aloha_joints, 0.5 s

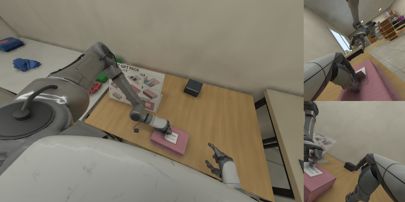R joints 14 76 -104 130 -87 -71 137, 279 -221 132, 54 35 -77, 79 12 60, 52, tips 11 4 134, 16 97 136, 7 47 80, -11 44 72. L joints 71 41 -129 108 -99 -32 161, 324 0 65, -2 -51 -86, -8 86 -51, 0, tips 19 -45 122, 20 -56 124, 7 -49 68, -11 -47 60. Torso joints 820. Base. Head 21 56. Camera 119 24 706, 52 20 -83, 36 -93 0
[1.245, 0.712, -2.246, 1.889, -1.728, -0.565, 2.818, 0.00, 0.019, -0.045, 0.122, 0.020, -0.056, 0.124, 0.007, -0.049, 0.068, -0.011, -0.047, 0.060, 0.243, 1.328, -1.817, 2.272, -1.513, -1.234, 2.386, 0.50, 0.011, 0.004, 0.134, 0.016, 0.097, 0.136, 0.007, 0.047, 0.080, -0.011, 0.044, 0.072, 0.820, 0.000, 0.000, 0.000, 0.365, 0.980]

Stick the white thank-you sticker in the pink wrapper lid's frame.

[1.234, 0.734, -2.191, 1.953, -1.449, -0.381, 2.529, 0.00, 0.019, -0.044, 0.122, 0.020, -0.057, 0.124, 0.007, -0.048, 0.068, -0.011, -0.046, 0.060, 0.243, 1.330, -1.817, 2.275, -1.512, -1.233, 2.386, 0.50, 0.011, 0.004, 0.134, 0.016, 0.096, 0.136, 0.007, 0.047, 0.080, -0.011, 0.044, 0.072, 0.819, 0.000, 0.000, 0.000, 0.365, 0.979]
